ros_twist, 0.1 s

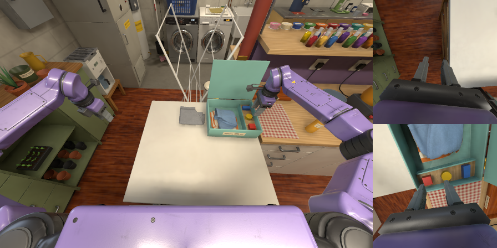R 574 -381 171, 3 0 -100, 99 -10 3, 46. L 480 373 229, 13 -4 -99, -31 -95 -1, 33. Base. Head 0 55. Camera 123 0 684, 57 0 -82, 0 -100 0

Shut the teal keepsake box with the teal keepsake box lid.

right_twist: {linear: {x: 0.036, y: 0.036, z: 0.097}, angular: {x: 0.05, y: -0.30, z: -0.58}}
right_gripper: {position: 0.046}
left_twist: {linear: {x: 0.000, y: 0.000, z: 0.000}, angular: {x: 0.00, y: 0.00, z: 0.00}}
left_gripper: {position: 0.033}
cmd_vel: {linear: {x: 0.000, y: 0.000}, angular: {z: 0.00}}
head: {pan: 0.00, tilt: 0.00}
